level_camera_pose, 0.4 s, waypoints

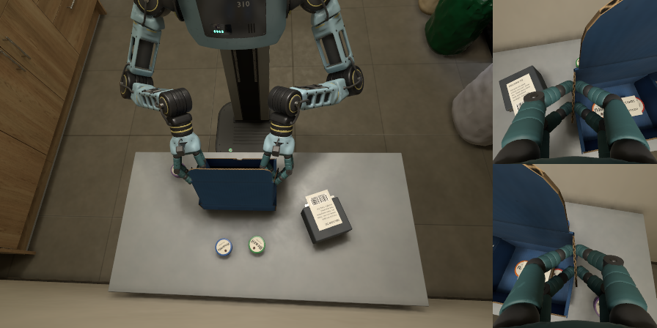R -216 769 270, 7 72 -69, -99 -4 -14, 0, tips 18 -8 131, 19 6 131, -19 8 131, -19 -6 130. L 27 768 262, -12 72 -68, -98 4 22, 0, tips 18 6 131, 19 -8 130, -19 -9 130, -19 5 130. Base. Camera 966, -7 93 37, 100 7 0
R446692318507572431401496486000t500500500i500500500m500500500r500500500 L507692315488572432402504522000t500500500i500500500m500500500r500500500 B500500500

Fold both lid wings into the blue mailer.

R449695321493564423401503512000t500508497i500487494m500486494r500509496 L504695319502564423400497495000t500493497i500511495m500513495r500492496
